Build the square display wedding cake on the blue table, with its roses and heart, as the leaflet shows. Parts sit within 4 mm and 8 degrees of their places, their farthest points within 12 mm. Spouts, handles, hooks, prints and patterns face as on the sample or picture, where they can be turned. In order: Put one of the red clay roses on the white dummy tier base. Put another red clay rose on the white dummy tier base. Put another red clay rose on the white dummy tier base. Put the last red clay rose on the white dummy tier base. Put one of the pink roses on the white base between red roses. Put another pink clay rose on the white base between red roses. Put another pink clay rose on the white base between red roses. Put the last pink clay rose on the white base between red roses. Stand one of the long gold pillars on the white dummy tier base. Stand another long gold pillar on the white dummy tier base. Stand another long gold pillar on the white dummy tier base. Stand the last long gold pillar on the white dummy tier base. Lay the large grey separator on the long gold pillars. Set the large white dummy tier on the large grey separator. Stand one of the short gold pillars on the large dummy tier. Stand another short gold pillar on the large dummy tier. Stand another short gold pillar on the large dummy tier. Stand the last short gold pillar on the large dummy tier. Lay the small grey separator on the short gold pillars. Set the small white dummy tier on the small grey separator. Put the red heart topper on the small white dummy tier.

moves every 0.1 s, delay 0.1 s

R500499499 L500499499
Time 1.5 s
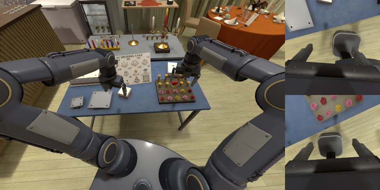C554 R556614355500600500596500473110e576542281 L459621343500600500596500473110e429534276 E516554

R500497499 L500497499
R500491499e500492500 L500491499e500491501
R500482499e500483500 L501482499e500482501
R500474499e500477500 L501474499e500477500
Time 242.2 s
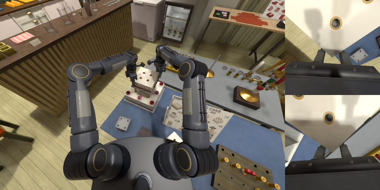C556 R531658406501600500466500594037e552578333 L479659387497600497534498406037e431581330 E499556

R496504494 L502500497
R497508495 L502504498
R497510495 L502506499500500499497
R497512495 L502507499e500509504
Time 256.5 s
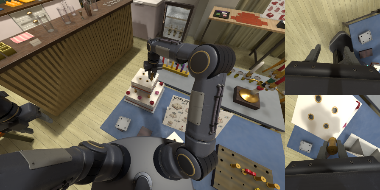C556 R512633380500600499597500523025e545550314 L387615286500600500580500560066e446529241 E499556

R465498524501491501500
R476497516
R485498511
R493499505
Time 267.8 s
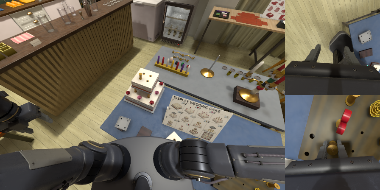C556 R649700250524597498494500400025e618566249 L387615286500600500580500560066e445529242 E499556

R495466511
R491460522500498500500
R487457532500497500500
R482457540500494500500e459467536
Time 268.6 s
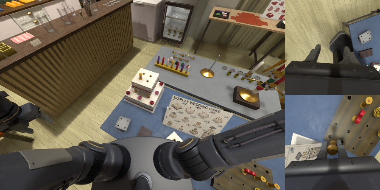C556 R639669272525597502508500400025e592541271 L387615286500600500580500560066e445529242 E499556

R474461549500485500500e468482470
R473461549500485500500e477487463
R472461550500484500500e485493463
R472463548500484500500e492498471
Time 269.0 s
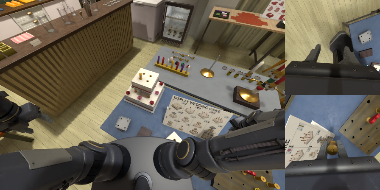C556 R628653293523597507529500404025e578533260 L387615286500600500580500560066e445529242 E499556

R469465549501484500500e497500480
R467469551501484500500
R464477552500483500500
R460485555500481500500
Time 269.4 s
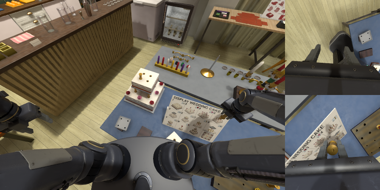C556 R616639313521597512549500413025e576533251 L387615286500600500580500560066e445529242 E499556

R458493553500481501500
R455497553500480501500
R455498552501481500500
R454498551501481500500
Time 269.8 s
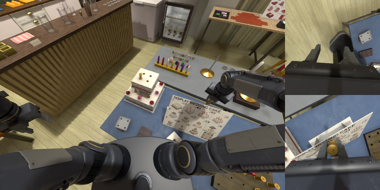C556 R599635335517597516571499429025e577533262 L387615286500600500580500560066e445529242 E499556

R453498548501481501500
R451499548500481501500
R450499547500481500500
R449498545501481500500
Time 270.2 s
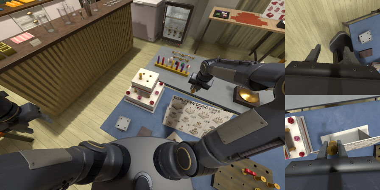C556 R580634355512597520587500451025e575535278 L387615286500600500580500560066e445529242 E499556

R448498543501481500500
R446498542501481501500
R446498540500481500500
R444498539501481500500
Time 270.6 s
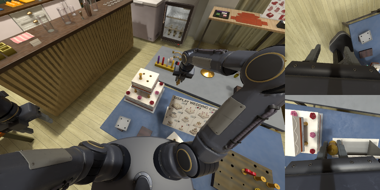C556 R558634374506597523597500476025e569539293 L387615286500600500580500560066e445529242 E499556

R445498537501481500500
R442498536501481501500
R442498535500482501500
R441498533500482500500
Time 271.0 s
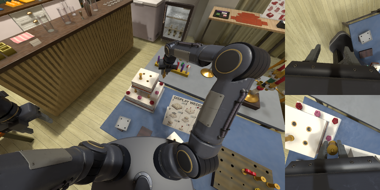C556 R535633390499597524600500503025e561546308 L387615286500600500580500560066e446529241 E499556

R444498530501483500500
R449498526501486500500
R458498521501492500500
R469499515501496501500
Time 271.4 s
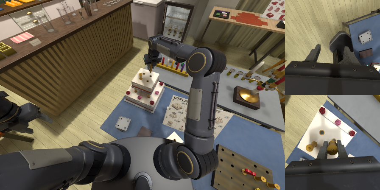C556 R511633403494597523596500527025e549557321 L387615286500600500580500560066e446529241 E499556

R478499510
R489499505
R496498502
R500499500
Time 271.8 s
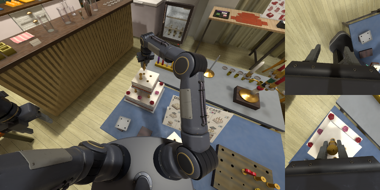C556 R501633408492597523595500530025e541564325 L387615286500600500580500560066e446529241 E499556

R501499499
hold
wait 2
R502499498
hold
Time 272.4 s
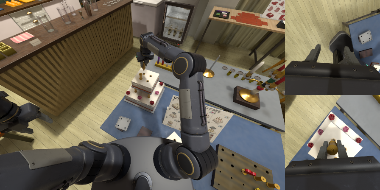C556 R501633408492597523595500530025e541564325 L387615286500600500580500560066e446529241 E499556

hold
hold
R502504499
R502510499
R502519498
